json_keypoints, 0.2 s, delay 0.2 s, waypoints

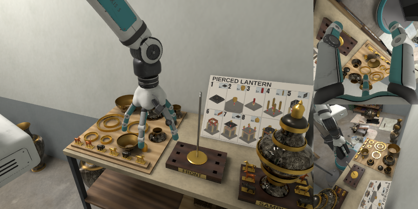R 478 -155 250, 0 0 -100, 0 100 0, 158, tips 0 -90 147, 85 -28 147, 53 73 147, -53 73 147, -85 -28 147. Base. Camera 50 -524 641, 68 55 -48, 60 -80 -5
{"arm": {"points": [478.1, -154.6, 369.8, 478.2, -244.1, 250.1, 478.1, -66.0, 249.5], "thumb": [0.0, -89.8, 146.7], "index": [85.5, -27.9, 146.7], "middle": [52.8, 72.8, 146.7], "ring": [-52.8, 72.8, 146.7], "little": [-85.5, -27.9, 146.7]}, "base": [0.0, 0.0, 0.000]}

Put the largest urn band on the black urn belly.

{"arm": {"points": [479.9, -156.5, 368.7, 479.8, -245.6, 248.7, 479.7, -67.5, 248.6]}, "base": [54.6, -30.5, 0.120]}
